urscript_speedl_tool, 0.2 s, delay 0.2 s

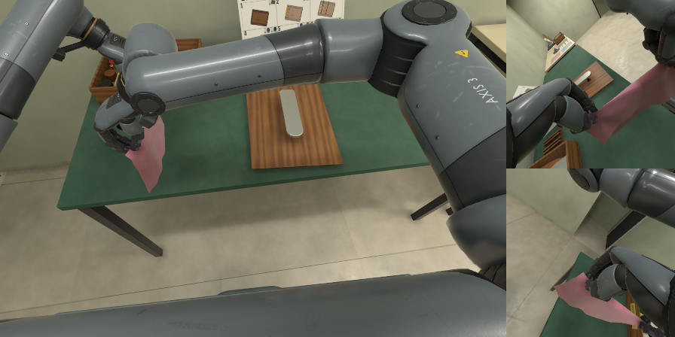R -255 410 310, 0 100 0, -100 0 -4, 0, tips 18 47 120, 25 60 124, 6 55 123, -14 43 57. L -266 414 488, 0 100 0, -100 0 -5, 0, tips 17 -42 122, 24 -56 125, 6 -52 123, -14 -42 56. Base. Head -6 58. Camera 660, 0 85 53, 100 0 0

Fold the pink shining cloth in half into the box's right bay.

speedl(in_tool([0.000, 0.000, 0.000, 0.00, 0.00, 0.00]), a=5) # right
rq_move(255) # right
set_thumb([0.000, 0.000, 0.000]) # right
set_index([0.000, 0.000, 0.000]) # right
set_middle([0.000, 0.000, 0.000]) # right
set_ring([0.000, 0.000, 0.000]) # right
speedl(in_tool([0.000, 0.000, 0.000, 0.00, 0.00, 0.00]), a=5) # left
rq_move(255) # left
set_thumb([0.000, 0.000, 0.000]) # left
set_index([0.000, 0.000, 0.000]) # left
set_middle([0.000, 0.000, 0.000]) # left
set_ring([0.000, 0.000, 0.000]) # left
set_base([0.118, 0.000, 0.02])
set_head([0.00, 0.00])
